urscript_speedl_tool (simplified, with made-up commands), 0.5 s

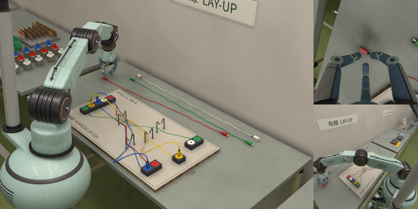R -280 1006 1969, -14 98 16, 68 21 -70, 26, tips 0 -21 146, 18 10 147, -18 10 147. Base. Camera 1044, 0 52 85, 100 1 0

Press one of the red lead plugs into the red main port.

speedl(in_tool([0.000, -0.001, 0.050, 0.00, 0.00, 0.00]), a=5)
rq_move(208)
set_thumb([0.000, 0.000, 0.000])
set_index([0.000, 0.000, 0.000])
set_middle([0.000, 0.000, 0.000])
set_base([0.000, 0.000, 0.000])
